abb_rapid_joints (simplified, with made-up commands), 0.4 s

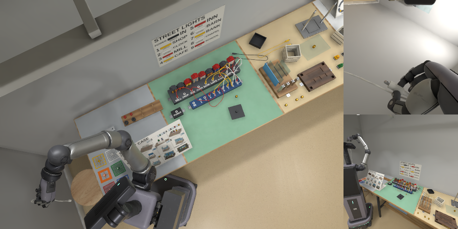R joints 158 28 88 60 -16 -74 -90, 332 31 791, 70 58 -42, -64 77 0, 2, tips 15 28 91, 16 46 91, 5 38 53, -8 36 46. Torso joints 821. Base. Camera -192 -190 1687, 16 -23 -96, -95 -30 -9
MoveAbsJ [158.2,28.5,87.6,59.7,-15.6,-73.6,-89.6], v10, fine, tool0;
g_MoveTo 1.6;
Set_thumb [14.9,27.8,90.7];
Set_index [15.7,46.1,90.7];
Set_middle [5.4,38.0,52.6];
Set_ring [-8.4,36.3,46.2];
Set_torso [821.0];
Set_base [0.0,0.0,0.0];

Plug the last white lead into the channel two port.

g_MoveTo 0.0;
Set_thumb [14.9,37.8,84.7];
Set_index [17.8,36.6,84.9];
Set_middle [5.4,38.0,52.7];
Set_ring [-8.4,36.3,47.1];
Set_base [-0.1,-0.1,0.0];
